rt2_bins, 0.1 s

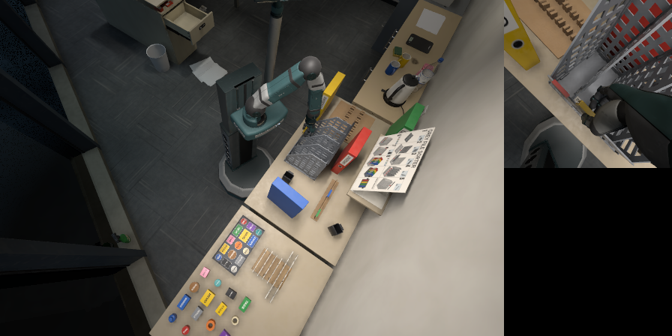R 202 309 931, -52 -19 -83, 75 36 -56, 4, tips 19 54 118, 23 72 99, 4 74 105. Base. Camera 655 -474 2286, -28 23 -93, 57 82 3

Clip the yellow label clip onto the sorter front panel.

0 128 127 122 128 128 128 255 128 128 128 128 128 128 128 128 128 128 128 128
